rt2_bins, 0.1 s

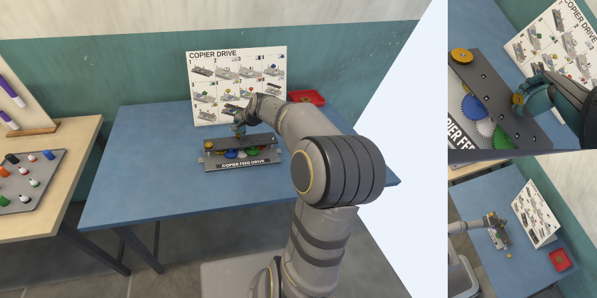R 545 1 76, -1 0 -100, 99 16 -1, 19, tips 11 23 104, 20 55 106, 5 54 105. Base. Head -9 47. Camera 18 146 573, 68 -11 -73, -16 -99 0

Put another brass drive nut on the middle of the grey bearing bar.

0 128 128 128 128 128 95 241 128 128 128 128 128 128 128 128 128 128 128 128 128 128
